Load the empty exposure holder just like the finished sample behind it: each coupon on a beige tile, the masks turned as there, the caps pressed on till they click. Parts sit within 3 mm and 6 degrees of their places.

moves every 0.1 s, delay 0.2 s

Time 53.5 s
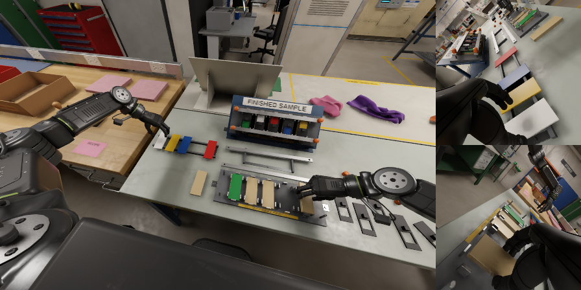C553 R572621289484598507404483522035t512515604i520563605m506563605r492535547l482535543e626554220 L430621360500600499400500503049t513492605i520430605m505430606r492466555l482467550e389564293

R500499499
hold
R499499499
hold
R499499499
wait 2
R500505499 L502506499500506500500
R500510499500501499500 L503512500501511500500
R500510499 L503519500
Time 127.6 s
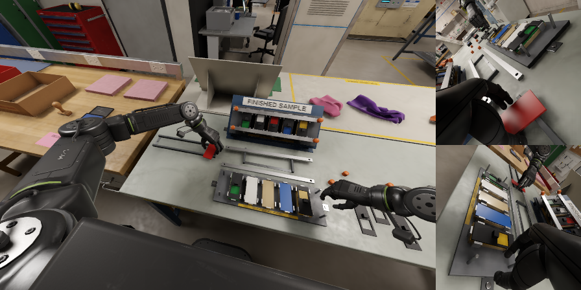C553 R587618284500600500426500567014t513521604i513558605m506536562r492534555l482533550e623552202 L489629345500600500407500536049t512491605i520430605m505430605r492467555l482467550e412571310

R511499497500510500500 L500499500t500494500i500508500m500508500
R521498495500520500500 Lt500494500m500510500
R531498493500528500500 Lt500496500m500505500
R539499491500535500500 Lt500499500i500501500m500499500
R544499490500540499500 Lt500493499i499502499m500501499r500500499l500500499
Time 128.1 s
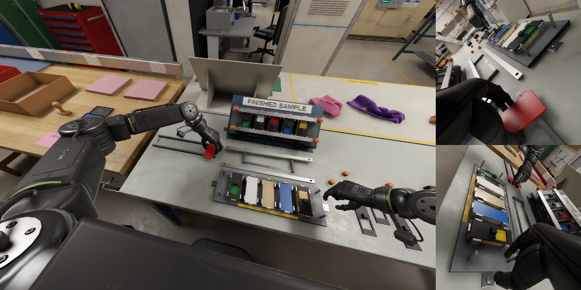C553 R591618283500600500435500576014t513521604i513558605m506536562r492534555l482533550e622552197 L490629345500600500407500536038t513487605i520437605m505437605r492467555l482467550e413570310

R546500490500542499500e487503470 Lt501487498i499505499m500505499r500500498l500500498
R547500490500543499500e488504474 L499500500t501485497i499507499m500507498r500500497
R546501491501542499500e489506478 Lm500507498l501500498
R543502491501539499500e491507484 L499498499t501485497i499509499m500509498r500500498l501499498
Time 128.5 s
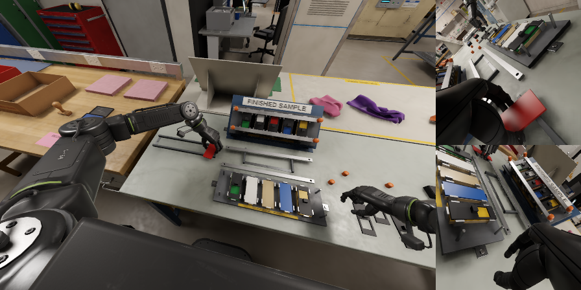C553 R605618281500600499472500596014t513521604i513558605m506536562r492534555l482533550e618553187 L490629345500600500407500536036t512485604i520437605m505437605r492467554l482467549e413571310

R534504493501532499500 L500491499r500500498
R525506494500524499500 L504483498i500509498r500500498l500500498
R514505496 L518476494500499499500t501493499m500503500r500500498l500500498
L535473487500499498500t500499500i500502500r500500498
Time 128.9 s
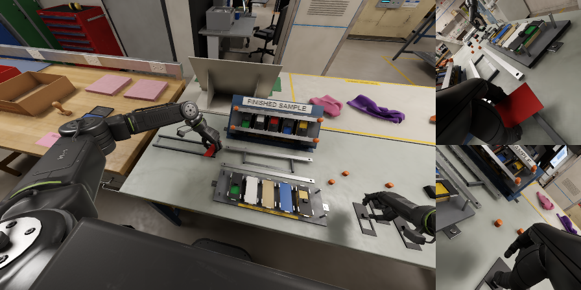C553 R618619278500600500513500599014t513521604i513558605m506536562r492534555l482533550e616554183 L490628345500600500407500536016t513473602i519444604m505445603r492467551l482466547e413570311

L553477478499497497500t500502501m500501501r500499498l500500498
R501500499500501500500 L564482470499496495500t499504501i500500501l500499499e530498513
L569489462499495494500t499505501i500496501m500496501
L569493454499495494500t499508502i501495501m500495501r500500505l500500504
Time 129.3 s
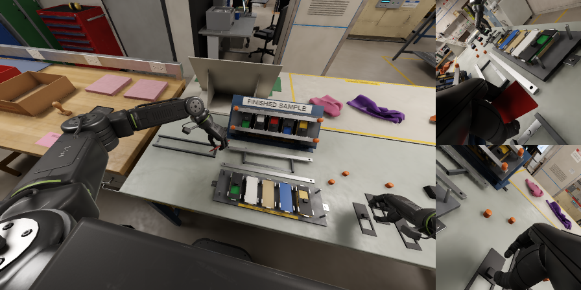C553 R620620278500600500521500598014t513521604i513558605m506536562r492534555l482533550e616555183 L501620341502600500406502534013t513472602i519447604m505446604r492466549l482466544e418568314

L565496447499495494500t500507502i501494501m500495501l500501504
L553498450499496494500t500505501
L533499465i500498500r500500503
Lm500499500l500500501
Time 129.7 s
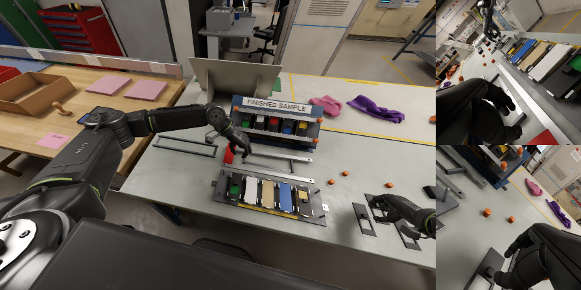C553 R621621278500600500522500598014t513521604i513558605m506536562r492534555l482533550e615555183 L523619327507600499405507529026t513480605i520441605m505441605r492466553l482466548e428570317

Ll500500501
Ll500500501
Ll501501501
Lt500501500i500499500m500499500
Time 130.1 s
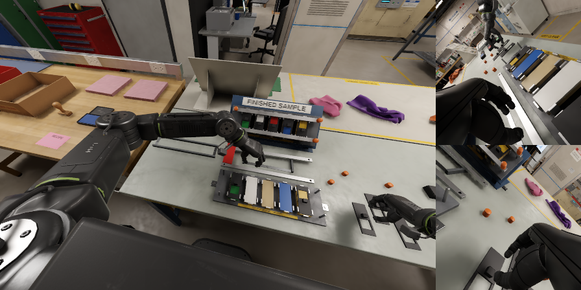C553 R620621278500600500521500598014t513521604i513558605m506536562r492534555l482533550e615555183 L529619321510599499404510527028t513481604i520440605m506440605r492466555l482466549e430571317

L495499503501500500500t500507500i500493500m500493500
L490499508503500501500t500511500i500490500m500490500
L479499518505500502500
L470499527508501502500
